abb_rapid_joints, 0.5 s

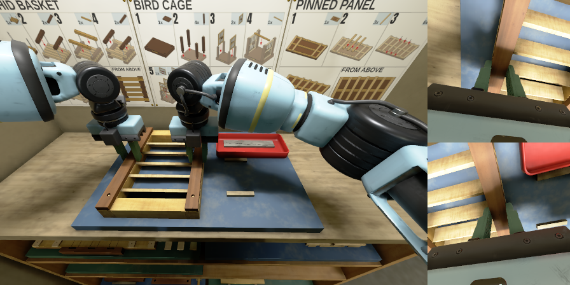R joints 128 3 -82 74 -90 98 -107, 545 36 75, 2 0 -100, -4 -100 0, 27. L joints -27 142 60 94 112 -78 46, 555 226 73, 1 0 -100, -4 -100 0, 27. Torso joints 295. Base. Head -1 40. Camera 231 -2 386, 77 -2 -64, -2 -100 0
T_ROB_R: MoveAbsJ [127.9,3.3,-82.3,73.9,-89.5,98.2,-107.0], vmax, fine, tool0;
T_ROB_R: g_MoveTo 27.0;
T_ROB_L: MoveAbsJ [-26.7,142.3,60.1,94.4,112.3,-77.8,46.2], vmax, fine, tool0;
T_ROB_L: g_MoveTo 27.0;
Set_torso [294.8];
Set_base [0.0,0.0,0.0];
Set_head [-1.2,39.6];

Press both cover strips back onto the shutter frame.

T_ROB_R: MoveAbsJ [128.5,2.9,-81.8,73.2,-88.6,99.2,-107.3], vmax, fine, tool0;
T_ROB_R: g_MoveTo 0.3;
T_ROB_L: MoveAbsJ [-25.9,142.4,60.2,94.2,113.2,-78.7,45.9], vmax, fine, tool0;
T_ROB_L: g_MoveTo 0.4;
Set_base [0.1,-0.1,0.0];
